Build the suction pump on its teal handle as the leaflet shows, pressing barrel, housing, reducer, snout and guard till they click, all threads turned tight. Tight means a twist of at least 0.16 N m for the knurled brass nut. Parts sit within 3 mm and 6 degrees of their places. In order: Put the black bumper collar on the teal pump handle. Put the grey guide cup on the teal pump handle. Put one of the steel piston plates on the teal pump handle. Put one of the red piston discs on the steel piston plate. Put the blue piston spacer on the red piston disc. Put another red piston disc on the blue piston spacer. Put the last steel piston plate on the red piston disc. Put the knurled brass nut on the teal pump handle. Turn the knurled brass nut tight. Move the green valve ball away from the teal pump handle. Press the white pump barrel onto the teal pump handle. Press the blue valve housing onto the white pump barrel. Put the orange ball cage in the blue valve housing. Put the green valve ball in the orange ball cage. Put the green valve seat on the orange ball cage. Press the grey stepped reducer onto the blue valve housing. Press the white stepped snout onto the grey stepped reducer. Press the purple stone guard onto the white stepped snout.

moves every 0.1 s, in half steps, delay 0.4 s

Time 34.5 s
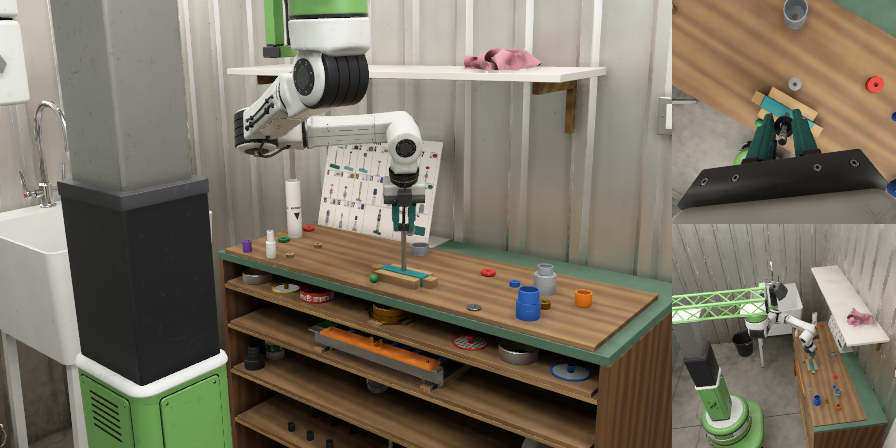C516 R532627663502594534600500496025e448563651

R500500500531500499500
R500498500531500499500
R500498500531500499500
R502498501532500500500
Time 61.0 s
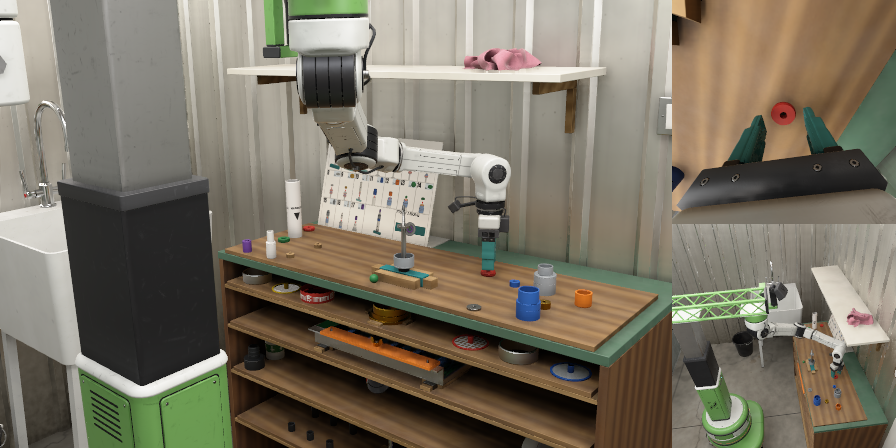C516 R584653667500600500526500597054e504575656

R500500500
hold
hold
R500498500500498500460
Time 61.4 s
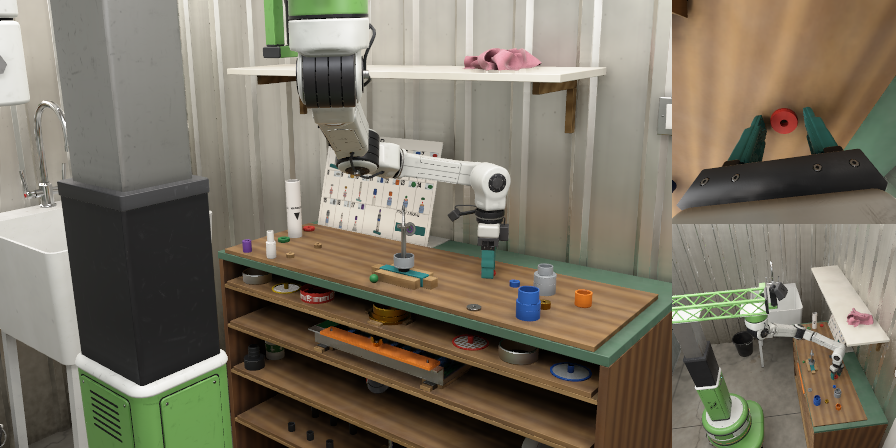C516 R584658667500600500526500597054e505577654

R500498500500498500460
R500500500500500500460
hold
R500500500500500500460
R498498499500500500463
hold
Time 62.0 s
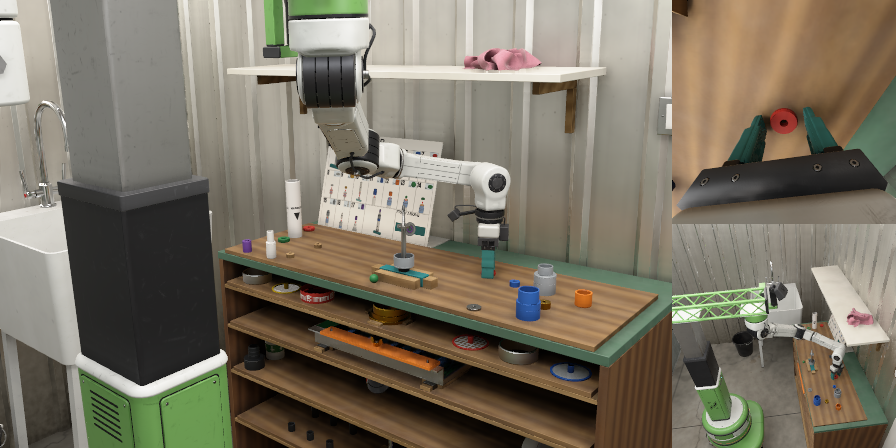C516 R584658667500600500525500597053e505577654

hold
R498486499
R497460498500498500500
R482436492500494500500
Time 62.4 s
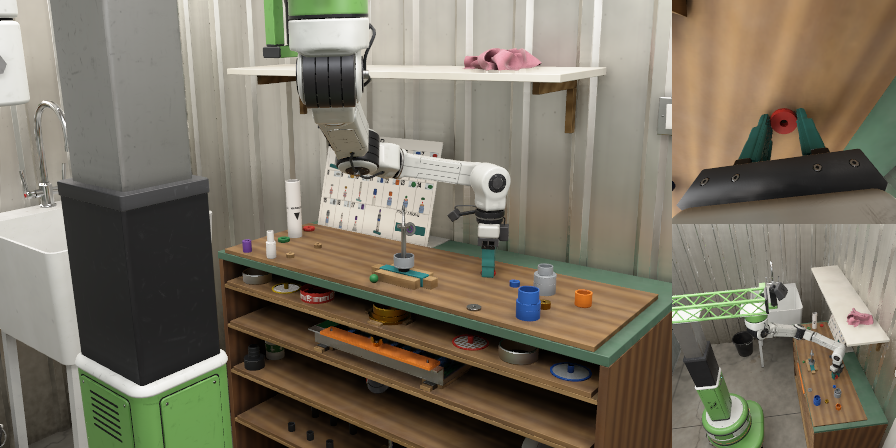C516 R584658667500600500526500597036e505577654

R460426482500490500500e447474520
R441424473498486499500e430476518
R434424467497486501500e426478513
R430424465499486502500e428480509
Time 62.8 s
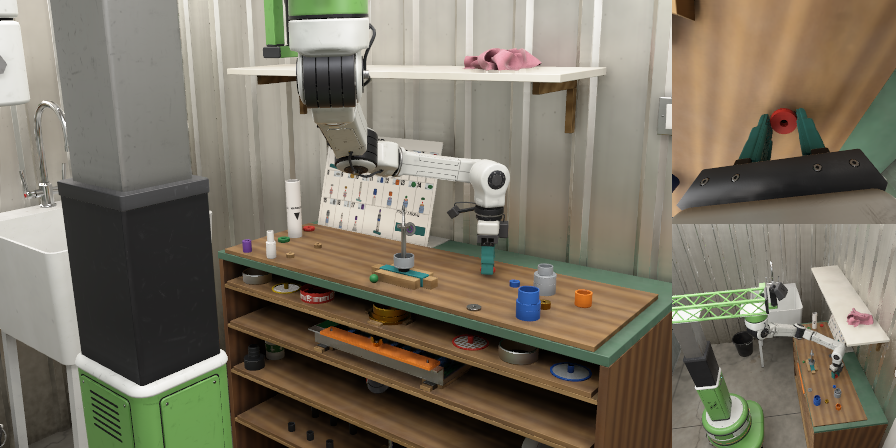C516 R583654667500600500525500597036e504576655

R430426465499486502500e430480506
R429424467499484502500e434478504
R429424467499484502500e436476500
R427424470499486502500
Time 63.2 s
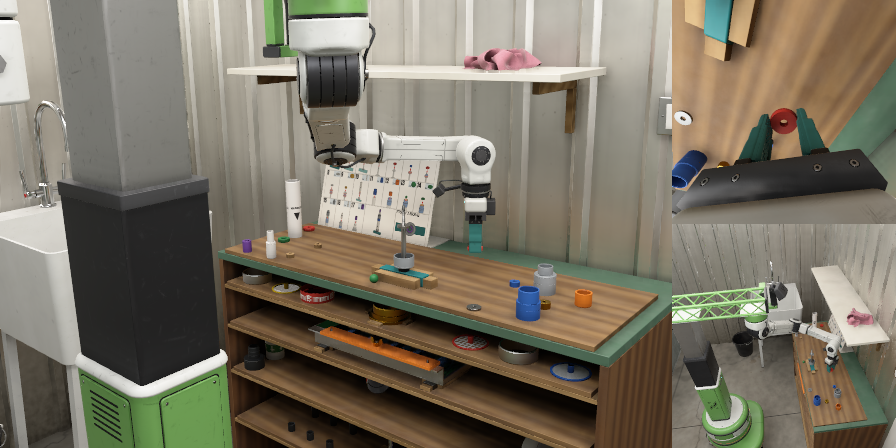C516 R573639662501600500517500599036e490571659

R427426475497486501500
R426428485497484501500e431454500
R424432500499486502500e427434502
R427444516499488502500e430444494
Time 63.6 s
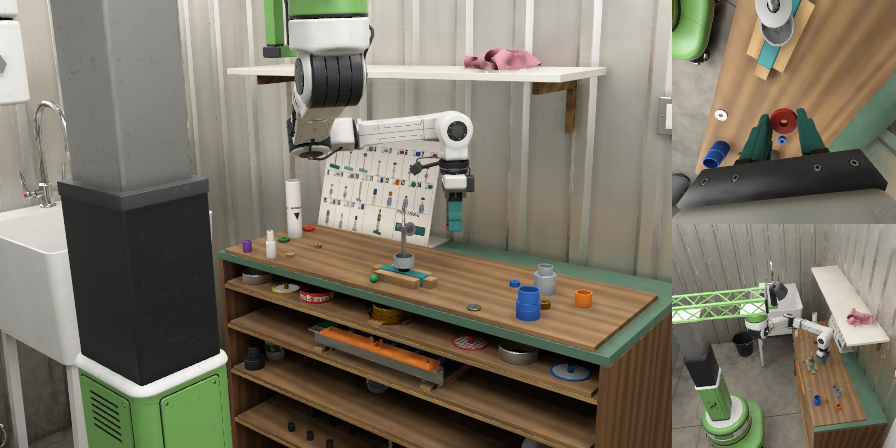C516 R559623655501600501506499600036e476567659

R436460532499488502500
R452480539499488502500
R468500539500492500500
R481516529500494500500
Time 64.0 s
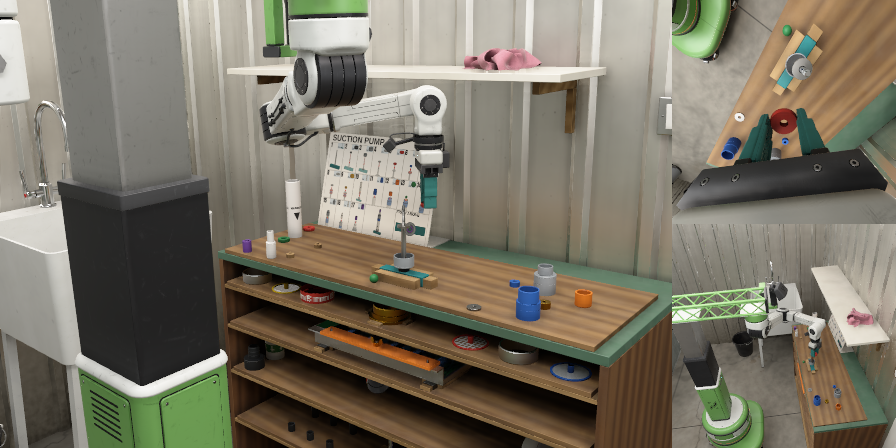C516 R543608652500600500496500600036e461558659

R491526516
R498524503
hold
hold
